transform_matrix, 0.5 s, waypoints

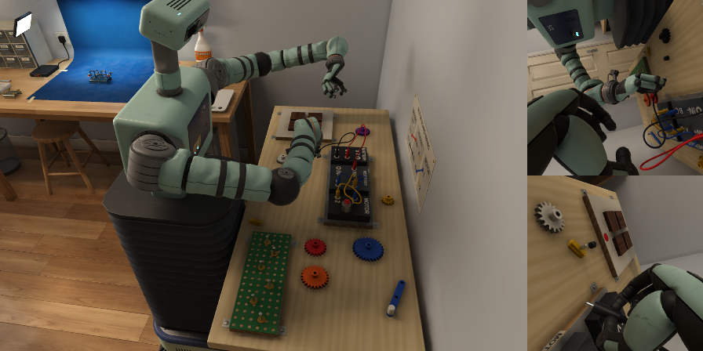R 426 216 110, 35 10 -93, -15 99 5, 2, tips 14 28 90, 16 47 92, 6 38 53. L 481 364 251, 54 -58 -61, 66 74 -13, 14, tips 14 -21 90, 14 -58 92, 5 -37 62. Base. Camera 460 -849 907, -17 75 -64, 98 17 -6
right matrix: -0.924 -0.151 0.350 0.426 -0.124 0.987 0.098 0.216 -0.360 0.047 -0.932 0.110; gripper: 0.002; thumb: 0.014 0.028 0.090; index: 0.016 0.047 0.092; middle: 0.006 0.038 0.053
left matrix: -0.523 0.660 0.540 0.481 0.332 0.741 -0.583 0.364 -0.785 -0.125 -0.607 0.251; gripper: 0.014; thumb: 0.014 -0.021 0.090; index: 0.014 -0.058 0.092; middle: 0.005 -0.037 0.062
base: 0.000 0.000 0.000

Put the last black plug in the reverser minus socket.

right matrix: -0.744 -0.276 0.608 0.470 -0.196 0.961 0.197 0.224 -0.639 0.027 -0.769 0.125; gripper: 0.000; thumb: 0.016 0.039 0.085; index: 0.018 0.037 0.085
left matrix: -0.523 0.659 0.540 0.481 0.334 0.741 -0.582 0.364 -0.784 -0.124 -0.608 0.250; gripper: 0.015; thumb: 0.013 -0.021 0.090; index: 0.014 -0.059 0.092; middle: 0.005 -0.036 0.061
